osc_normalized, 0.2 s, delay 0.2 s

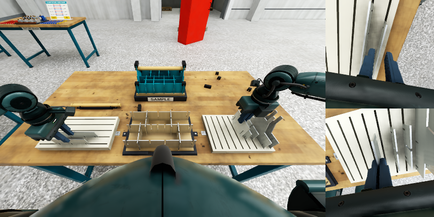R 394 -344 114, 1 0 -100, 1 -100 0, 2. L 327 380 98, 0 0 -100, -100 0 0, 20. Base. Head 0 48. Camera 108 0 507, 67 0 -74, 0 -100 0

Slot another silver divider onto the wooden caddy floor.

[-0.028, 0.266, 0.066, 0.000, 0.000, 0.000, 1.00, 0.000, 0.000, 0.000, 0.000, 0.000, 0.000, 0.63, 0.000, 0.000, 0.000, 0.000, 0.000]
